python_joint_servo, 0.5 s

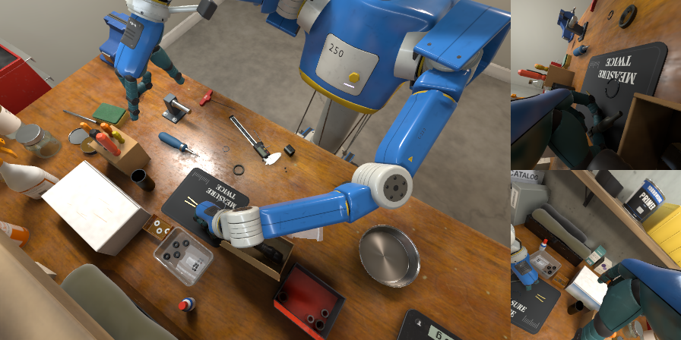R joints 86 66 -46 100 -104 95 -130, 597 -193 324, 0 0 -100, 100 0 0, 72, tips 15 -12 123, 16 105 124, 6 43 74. L joints 65 20 -45 56 83 -60 -76, 707 -37 5, 40 -7 -91, 17 99 0, 0, tips 17 -33 106, 26 -53 107, 6 -44 70. Torso joints 576. Base. Camera 738 168 688, -34 -28 -90, -63 78 0
right.servo_j([1.509, 1.147, -0.798, 1.740, -1.816, 1.659, -2.270])
right.gripper.move(0.072)
right.move_thumb(0.015, -0.012, 0.123)
right.move_index(0.016, 0.105, 0.124)
right.move_middle(0.006, 0.043, 0.074)
left.servo_j([1.128, 0.357, -0.777, 0.973, 1.448, -1.055, -1.333])
left.gripper.move(0.000)
left.move_thumb(0.017, -0.033, 0.106)
left.move_index(0.026, -0.053, 0.107)
left.move_middle(0.006, -0.044, 0.070)
torso.move(0.576)
base.move(0.000, 0.000, 0.000)

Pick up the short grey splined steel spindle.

right.servo_j([1.509, 1.147, -0.798, 1.739, -1.816, 1.658, -2.271])
right.gripper.move(0.071)
right.move_index(0.016, 0.106, 0.124)
left.servo_j([1.123, 0.363, -0.779, 0.991, 1.439, -1.052, -1.312])
left.move_thumb(0.020, -0.035, 0.105)
left.move_index(0.020, -0.046, 0.104)
left.move_middle(0.006, -0.044, 0.064)
